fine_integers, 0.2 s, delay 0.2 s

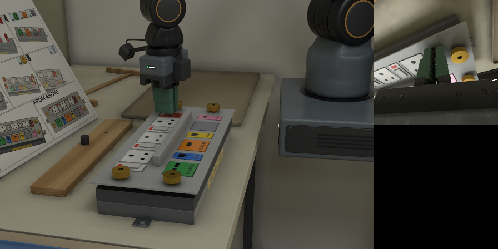R 399 207 73, -1 0 -100, -31 -95 0, 5. Base. Camera 189 1116 381, 17 -92 -35, -98 -18 -1
39861,20692,7349,31006,-4895,-135,510,0,0,0

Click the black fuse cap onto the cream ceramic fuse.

41035,21201,9269,31044,-4623,-135,2010,5,0,-1
